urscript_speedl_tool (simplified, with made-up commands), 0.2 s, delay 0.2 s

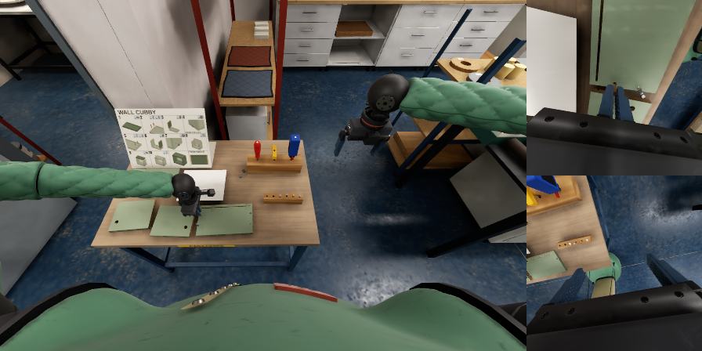R 300 495 443, 0 100 0, 100 0 0, 110. L -281 803 374, 0 100 0, -2 0 -100, 6. Base. Head 0 54. Camera 858, 0 82 58, 100 0 0

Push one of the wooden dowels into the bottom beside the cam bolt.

right: speedl(in_tool([0.000, 0.000, 0.000, 0.00, 0.00, 0.00]), a=5)
right: rq_move(0)
left: speedl(in_tool([0.000, 0.000, 0.030, 0.00, 0.00, 0.00]), a=5)
left: rq_move(254)
set_base([0.000, 0.000, 0.00])
set_head([0.00, 0.00])
